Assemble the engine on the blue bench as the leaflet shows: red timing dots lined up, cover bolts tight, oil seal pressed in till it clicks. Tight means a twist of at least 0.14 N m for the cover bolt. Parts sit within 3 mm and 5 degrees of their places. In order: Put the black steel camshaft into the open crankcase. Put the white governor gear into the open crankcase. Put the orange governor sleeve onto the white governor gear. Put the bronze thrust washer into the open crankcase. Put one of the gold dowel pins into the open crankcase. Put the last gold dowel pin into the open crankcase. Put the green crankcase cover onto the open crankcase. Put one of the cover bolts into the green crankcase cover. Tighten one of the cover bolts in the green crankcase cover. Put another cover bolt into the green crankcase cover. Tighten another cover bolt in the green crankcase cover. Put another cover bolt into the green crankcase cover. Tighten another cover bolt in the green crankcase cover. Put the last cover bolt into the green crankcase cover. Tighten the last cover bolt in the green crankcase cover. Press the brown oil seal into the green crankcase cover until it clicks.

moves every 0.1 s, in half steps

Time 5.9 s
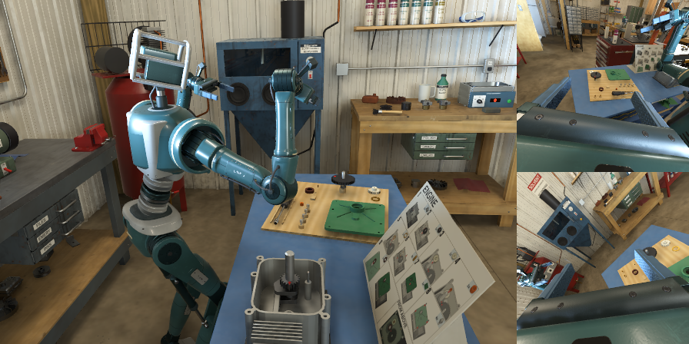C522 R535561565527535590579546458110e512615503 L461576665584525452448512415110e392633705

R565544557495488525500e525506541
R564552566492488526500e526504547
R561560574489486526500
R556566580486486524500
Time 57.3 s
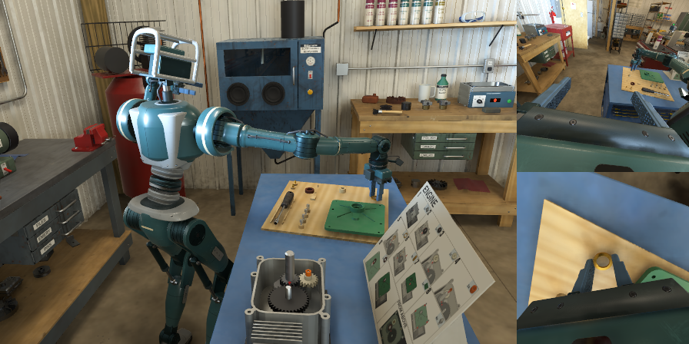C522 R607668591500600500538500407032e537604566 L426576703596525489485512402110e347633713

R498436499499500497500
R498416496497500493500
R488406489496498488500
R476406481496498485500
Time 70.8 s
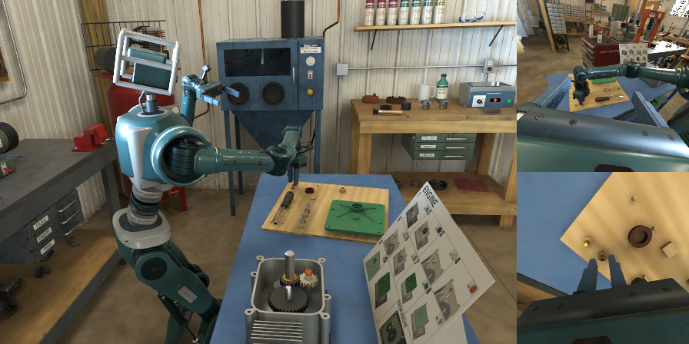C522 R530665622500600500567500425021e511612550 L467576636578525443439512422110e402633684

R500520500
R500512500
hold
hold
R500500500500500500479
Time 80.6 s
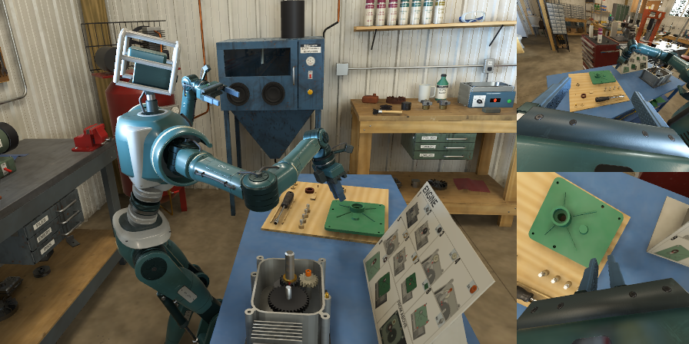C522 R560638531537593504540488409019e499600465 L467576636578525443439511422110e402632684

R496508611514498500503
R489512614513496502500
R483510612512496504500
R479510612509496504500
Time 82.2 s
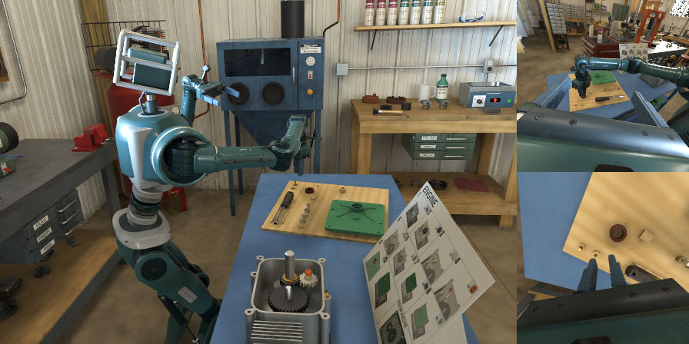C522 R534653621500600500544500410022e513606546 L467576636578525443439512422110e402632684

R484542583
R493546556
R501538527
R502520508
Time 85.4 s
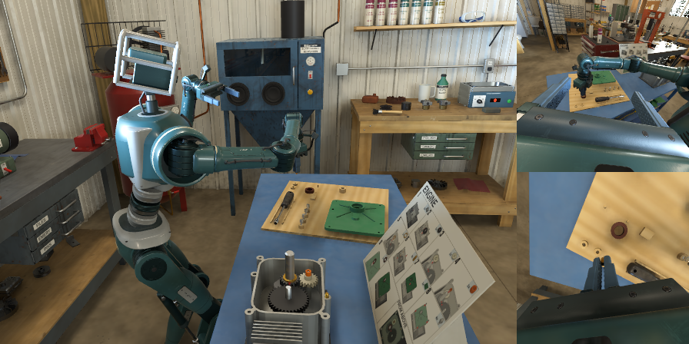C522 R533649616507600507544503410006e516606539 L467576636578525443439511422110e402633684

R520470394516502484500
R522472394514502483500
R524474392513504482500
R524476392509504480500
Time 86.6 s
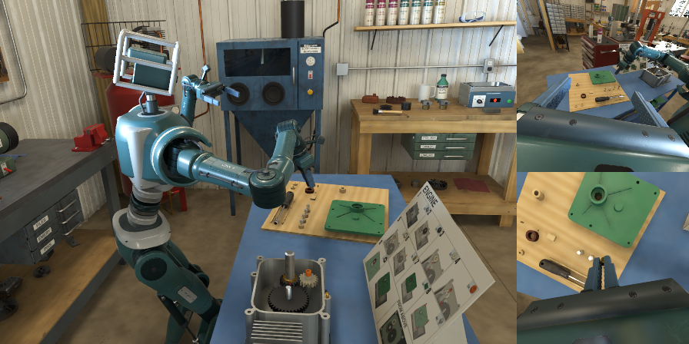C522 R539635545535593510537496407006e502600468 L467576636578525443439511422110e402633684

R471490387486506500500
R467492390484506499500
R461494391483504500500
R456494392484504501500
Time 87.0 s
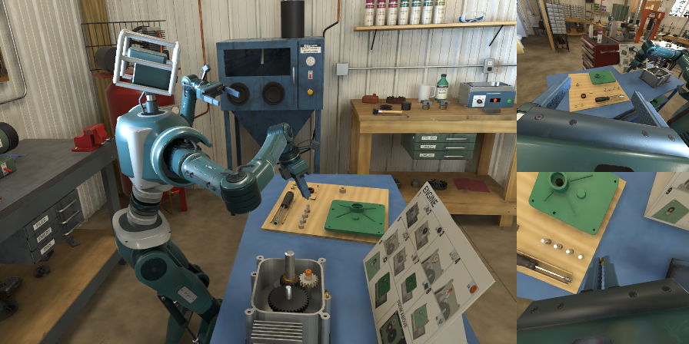C522 R532633521536593498534485407006e485595453 L467576636578525443439512422110e402633684

R453494392487506505500
R449494394488506511500
R448496396491506516500
R444498398495504521500e395480476
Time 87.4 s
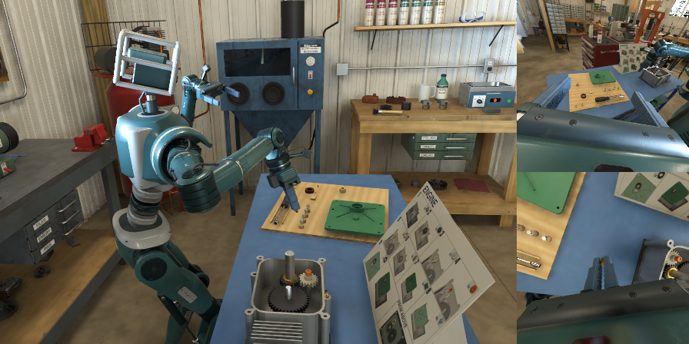C522 R521632498529595489532480407006e462588443 L467576636578525443439511422110e402633684

R441498399498504523500e392488481
R441500399503504524500e395490490
R443502400507504522500e401492499
R443502402510502521500e412498505
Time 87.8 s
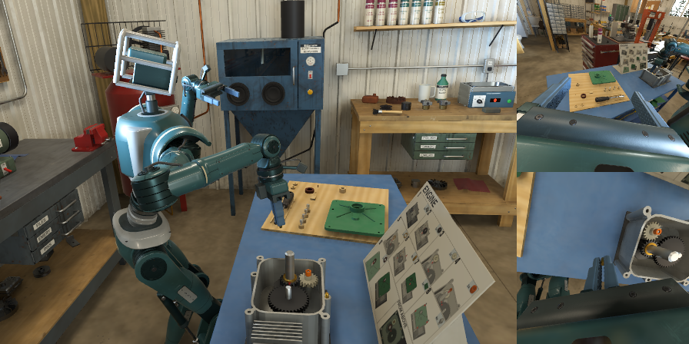C522 R509632476512599491532488406006e439586441 L467576636578525443439512422110e402633684

R443504402509502518500e421502509
R447508400509502516500e427504510
R452512401508502510500e438504513
R456518402505502506500e445506513
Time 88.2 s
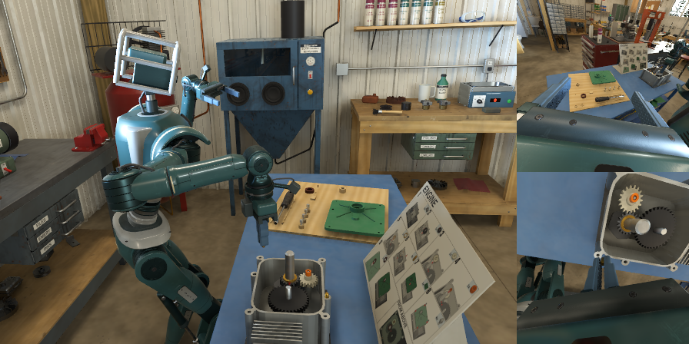C522 R498634455501600499531499405006e423587443 L467576636578525443439512422110e402633684

R469530422e462508510
R483540451499500502500e479510505
R493532478
hold
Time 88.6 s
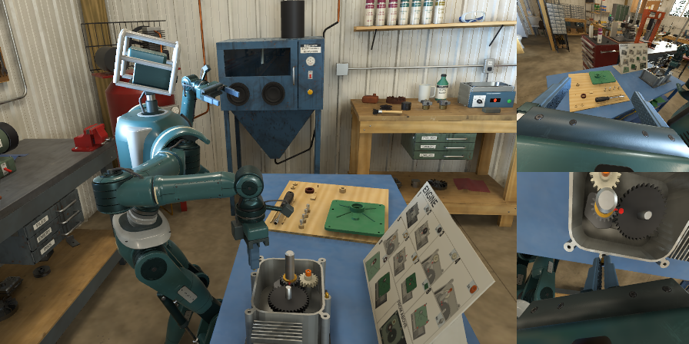C522 R493641444500600500531500405006e418589444 L467576636578525443439512422110e402633684

R501502498
hold
hold
hold
R500502500
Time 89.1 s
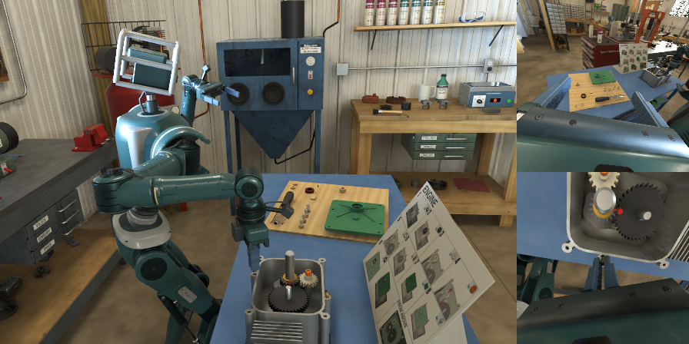C522 R493641443500600500531500405006e418589444 L467576636578525443439512422110e402633684

R500506500
R503508499
R502510501
R500510500
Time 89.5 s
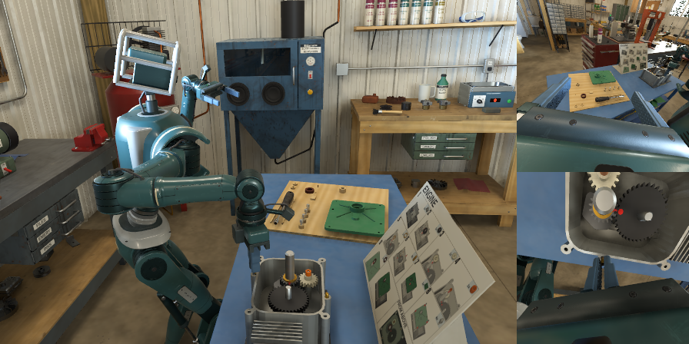C522 R493642443500600500531500405006e418589444 L467576636578525443439512422110e402633684

R500510500
R500510500
R500512500
R500510500
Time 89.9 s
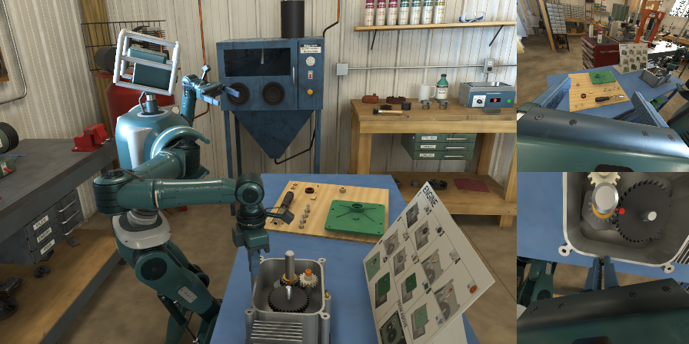C522 R493645443500600500531500405006e418589444 L467576636578525443439512422110e402633684

hold
hold
R500500500500500500510
hold
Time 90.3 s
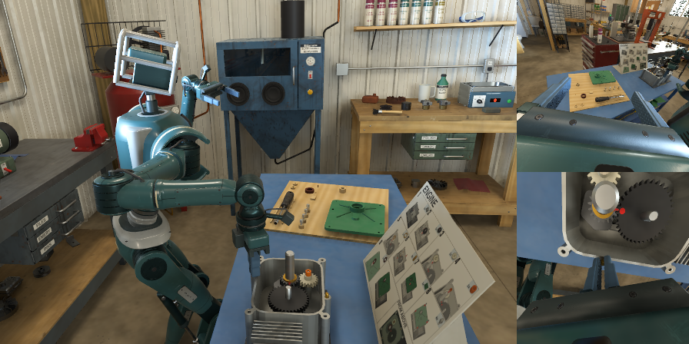C522 R493645443500600500531500405012e418589444 L467576636578525443439512422110e402633684

hold
hold
hold
R502478501
R505450503500500500506
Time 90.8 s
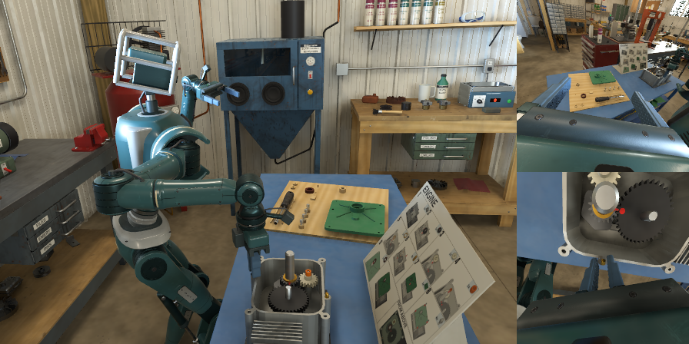C522 R493644443500600500531500405016e418589444 L467576636578525443439512422110e402633684

R521430519495502497500e518488495
R544426538491506492511
R567440554487510486500
R583460562485512483506
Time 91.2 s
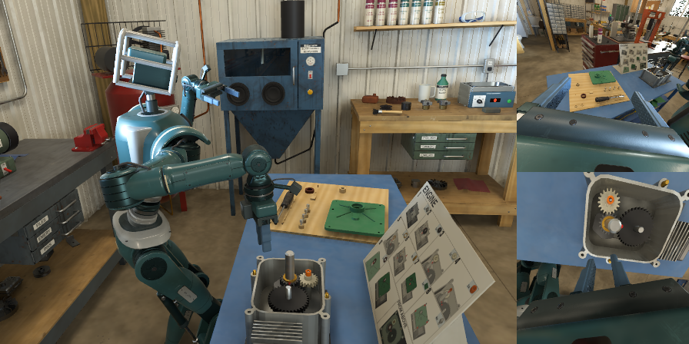C522 R502629450506600494527492404028e425585443 L467576636578525443439512422110e402633684

R594476565485512475500e578496489
R598484563488512472505e582506491
R597490564492510473500e584506495
R598496566497510473506e588508500
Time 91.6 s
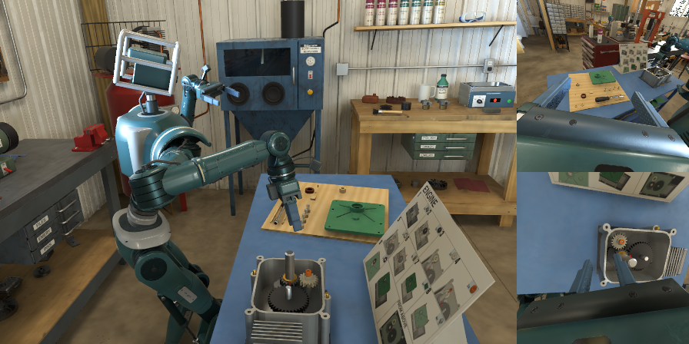C522 R522625464523596483516479403039e443585441 L467576636578525443439512422110e402632684

R596500569502512477500e593510506
R593502569510512482505e594518512
R591506573514510487500
R589508576514510490505
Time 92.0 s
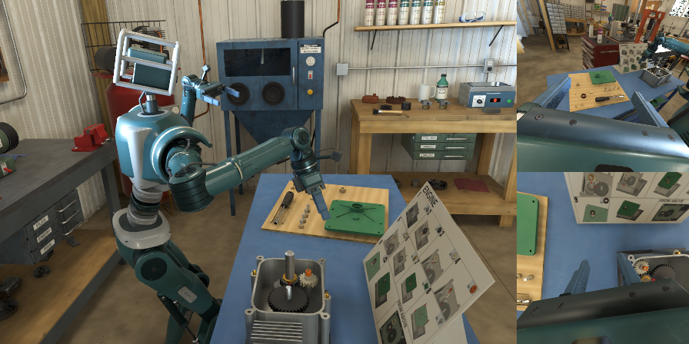C522 R542626479534593485505483402050e464589444 L467576636578525443439512422110e402633684

R585512578516512491500
R579514579517512493506
R573516584516510494500
R568518591516510494505
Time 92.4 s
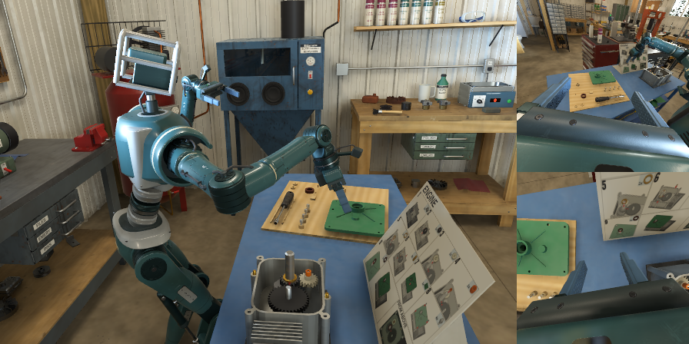C522 R559629497537593493495494400061e484594452 L467576636578525443439512422110e402633684

R560522595517512497500
R554524598515512503500e573526563
R543528600514510512500e572520572
R533532603514510519500
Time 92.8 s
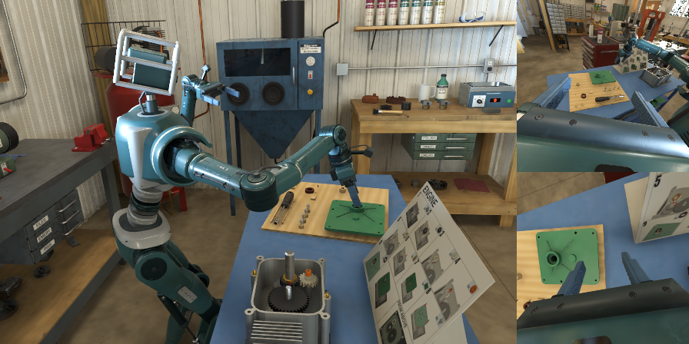C522 R571634518534594500487505401066e500600466 L467576636578525443439512422110e402633684

R525536605509512526500
R520538604504512529503
R519540603501510530500
R518544600498510530500
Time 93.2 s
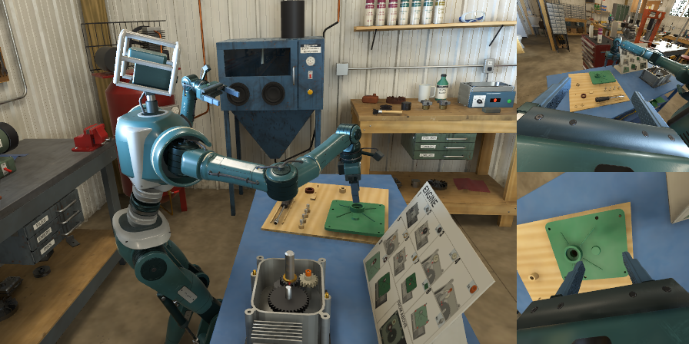C522 R576642540513599502477505403069e514604489 L467576636578525443439512422110e402632684

R524550595497510525500
R531556589499508516500
R527556567500504507500
R520552538499502502500
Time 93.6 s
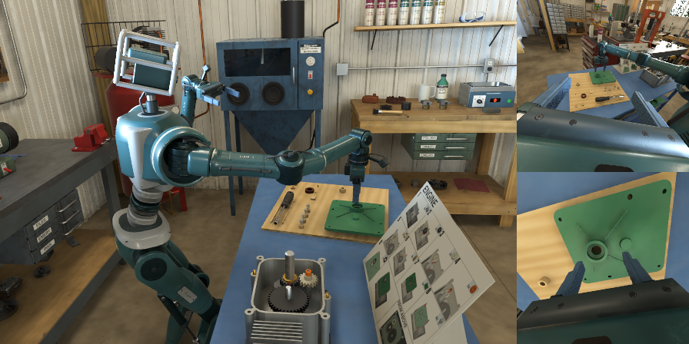C522 R581653559499600500471500404069e519605516 L467576636578525443439511422110e402632684

R513536514
R505516503
hold
hold
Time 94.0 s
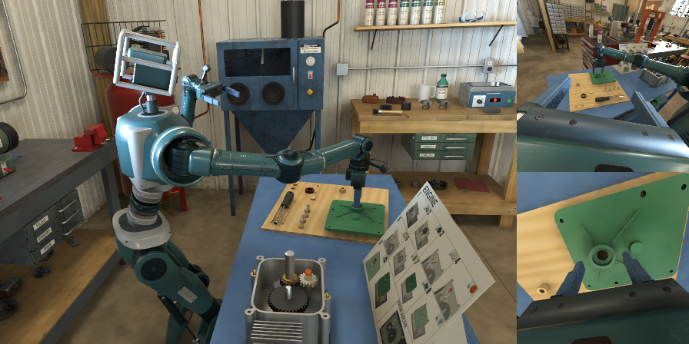C522 R582658561499600500471500404069e519606521 L467576636578525443439512422110e402633684

hold
R502514501
R502528501
R499532502
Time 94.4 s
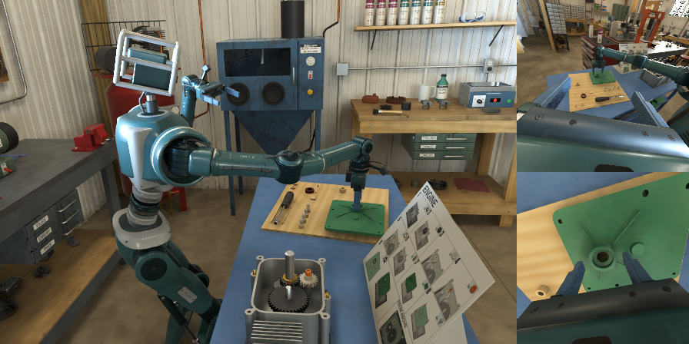C522 R582661561499600500471500404069e519607521 L467576636578525443439512422110e402633684

R500528500
R500516500
R500506500
hold
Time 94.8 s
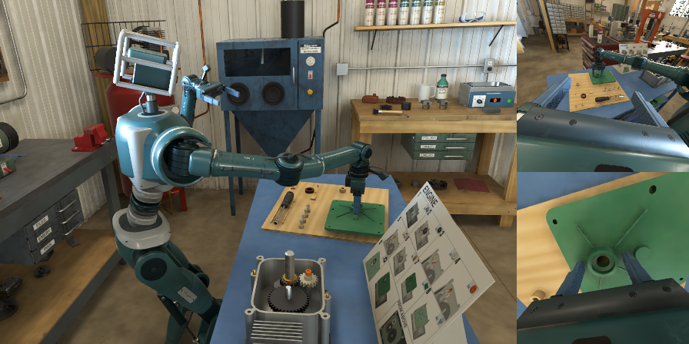C522 R582665561500600500471500404069e518609521 L467576636578525443439512422110e402633684

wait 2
R500502500
R500506500
R500508500
R500508500
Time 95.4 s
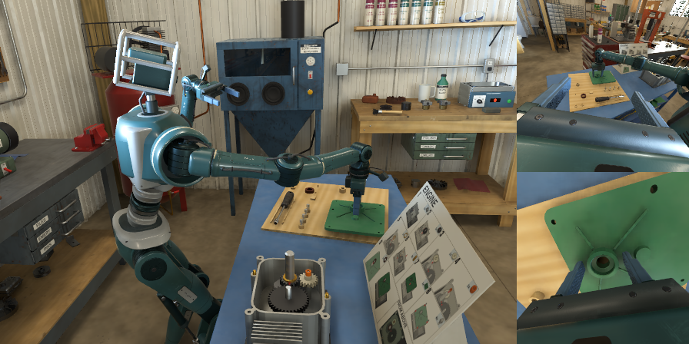C522 R582665561500600500471500404069e518609522 L467576636578525443439512422110e402633684

R500500500
hold
hold
hold
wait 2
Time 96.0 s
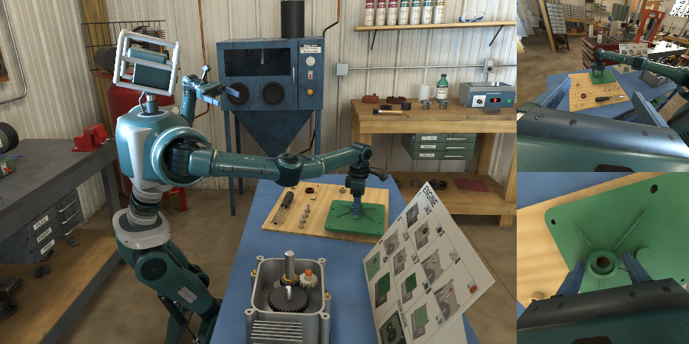C522 R582665561500600500471500404069e518609522 L467576636578525443439512422110e402633684

R500500500500500500460
R500500500500500500460
R500500500500500500460
R500500500500500500460
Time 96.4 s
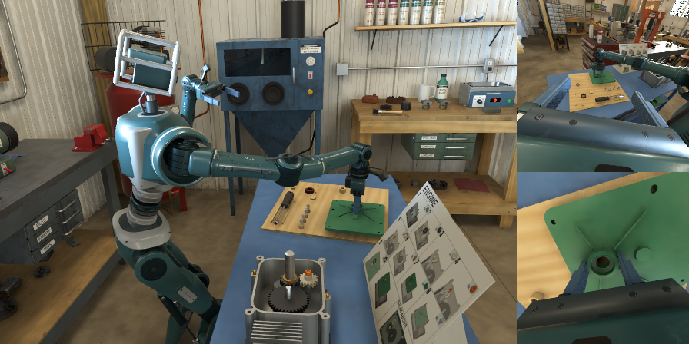C522 R582665561500600500471500404052e518609522 L467576636578525443439512422110e402633684

R500500500500500500490
R500500500500500500490
R500500500500500500490
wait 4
R500482500
R500460500
R497426493
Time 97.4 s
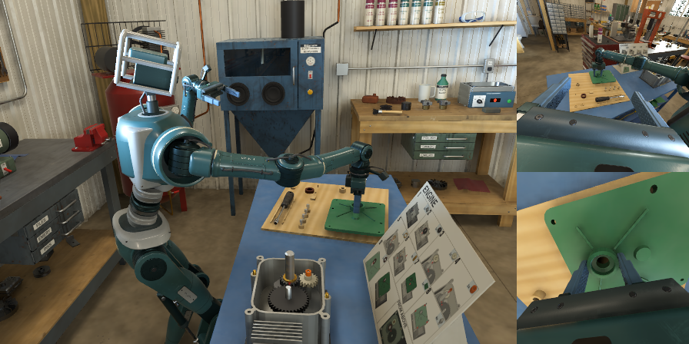C522 R583663561499600501470501404052e519608520 L467577636578525443439511422110e402633684

R490402486
R482394463497498501500
R472406442497496501500
R469424422497496501500
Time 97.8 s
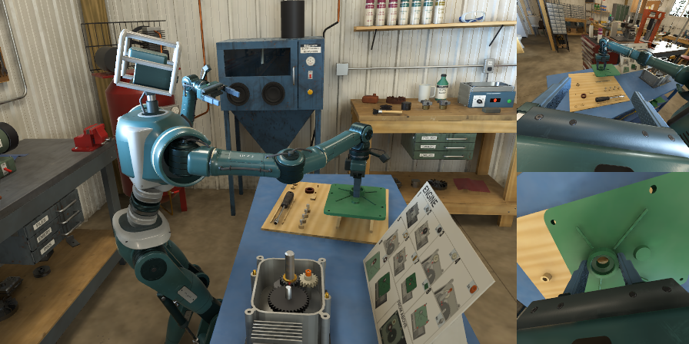C522 R579644554500600501472501404052e519602509 L467576636578525443439511422110e402633684

R467436414497496501500
R467446407497496501500
R466452406497496501500
R465458403497496501500
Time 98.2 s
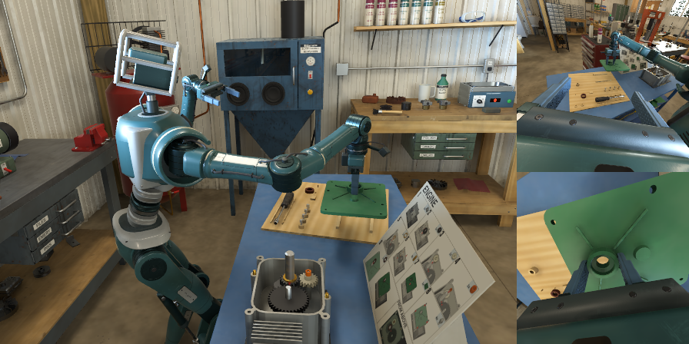C522 R573634534500600501475501403052e514600490 L467576636578525443439511422110e402633684

R464460404497496501500
R461466402496496502500
R458468403496496502500
R454470405497496501500
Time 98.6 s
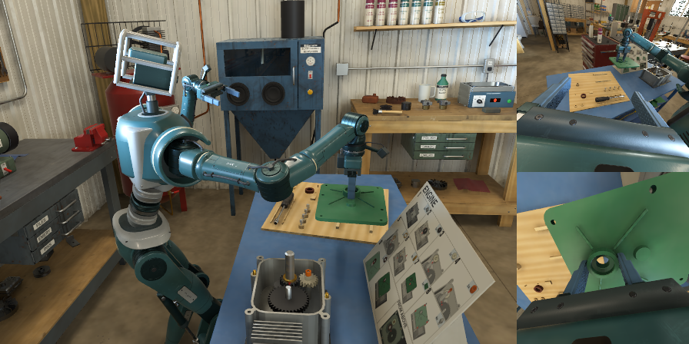C522 R565628514500600501478501402052e506598473 L467576636578525443439511422110e402633684

R448472406497496501500
R444476408494496501500
R442478411494496501500
R438480413497496501500
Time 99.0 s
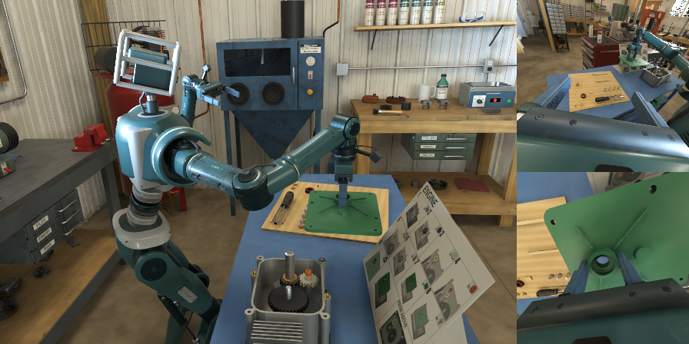C522 R554624494500600501482501402052e492596459 L467576636578525443439511422110e402633684

R435480414497496501500
R434482416496496502500
R433484417494496501500
R430486418494496501500
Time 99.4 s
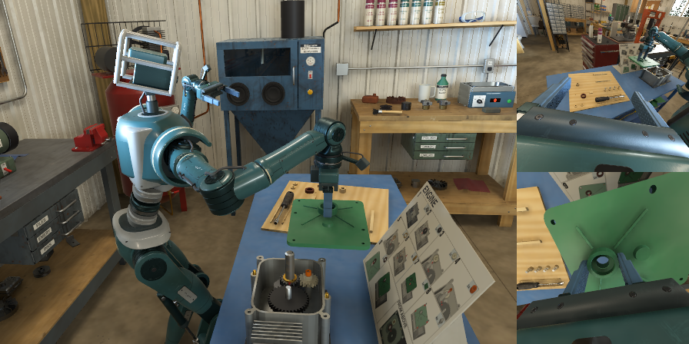C522 R540622476500600502485502401052e475592447 L467576636578525443439511422110e402633684

R428488418
R427490420497498501500e405468476
R429494419497496501500e401450485
R432496419e407450494
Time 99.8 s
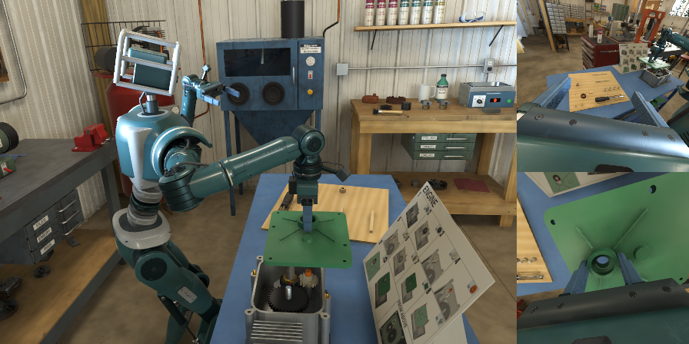C522 R525622458500600503488502401052e453585442 L467576636578525443439512422110e402633684

R437500422494498501500
R453510441
R471518461
R487512484
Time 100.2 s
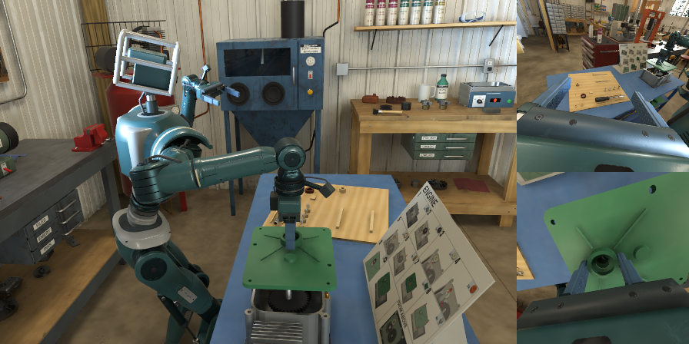C522 R515626445500600502489502401052e440582441 L467576636578525443439512422110e402633684

R496500495
hold
R499492502494500501500
hold
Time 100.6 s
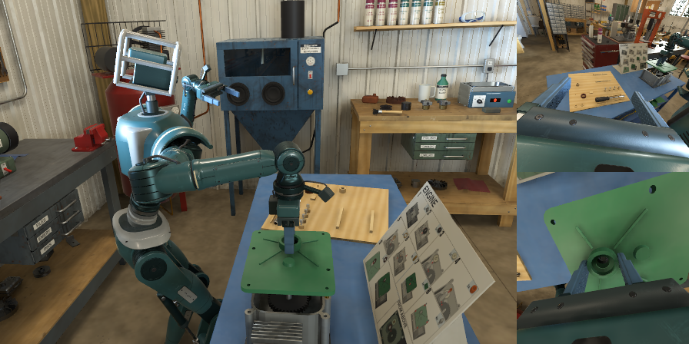C522 R515627445500600501489501401052e440582441 L467576636578525443439512422110e402633684

hold
R498492499496500499500
hold
hold
